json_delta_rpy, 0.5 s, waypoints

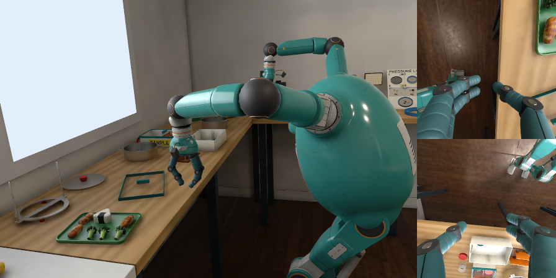R 398 -388 244, 8 3 -100, -34 94 0, 70, tips 0 -44 146, 12 43 147, -12 43 147. L 397 445 110, -1 0 -100, 99 13 -1, 21, tips 0 20 145, 12 -19 147, -12 -19 147. Base. Camera -143 1287 507, 46 -85 -26, -89 -46 -7

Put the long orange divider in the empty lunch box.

{"right": {"position": {"x": 0.1, "y": -0.7, "z": -0.3}, "rotation": {"roll": 0.1, "pitch": 0.0, "yaw": 0.0}, "thumb": {"thumb_x": 0.0, "thumb_y": 0.2, "thumb_z": 0.0}, "index": {"index_x": 0.0, "index_y": 0.4, "index_z": 0.0}, "middle": {"middle_x": 0.0, "middle_y": 0.4, "middle_z": 0.0}}, "left": {"position": {"x": 0.4, "y": -1.0, "z": 0.2}, "thumb": {"thumb_x": 0.0, "thumb_y": 0.3, "thumb_z": 0.1}, "index": {"index_x": 0.0, "index_y": -0.3, "index_z": 0.1}, "middle": {"middle_x": 0.0, "middle_y": -0.3, "middle_z": 0.1}}, "base": {"forward": 52.8, "left": -70.9, "turn_left": -0.3}}
